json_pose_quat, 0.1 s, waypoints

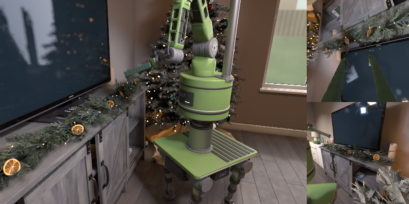R 490 -150 604, 29 -87 -39, 94 34 -5, 90. Camera 1037 1026 838, -48 -82 -31, -87 50 2
{"arm": {"position": [0.490, -0.150, 0.604], "rotation": [0.438, 0.469, 0.690, -0.335], "gripper": 0.090}}

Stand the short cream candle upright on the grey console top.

{"arm": {"position": [0.464, -0.179, 0.588], "rotation": [0.384, 0.560, 0.668, -0.305]}}
